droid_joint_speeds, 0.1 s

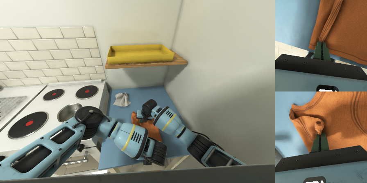R joints 45 10 -47 78 37 -84 46, 492 -51 820, 13 22 -97, -5 -97 -23, 4. L joints 77 -8 -117 96 59 -93 116, 275 -27 820, 25 32 -91, 8 -95 -31, 2. Torso joints 514. Base. Head -3 40. Camera 101 -4 1449, 76 -4 -64, -5 -100 0

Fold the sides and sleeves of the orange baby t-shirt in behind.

[0.00, -0.06, -0.02, -0.02, -0.04, 0.00, 0.04, 0.99, 0.00, 0.05, -0.01, 0.09, -0.02, -0.01, 0.04, 1.00, 0.000, 0.000, 0.000, 0.00, 0.00, 0.00]
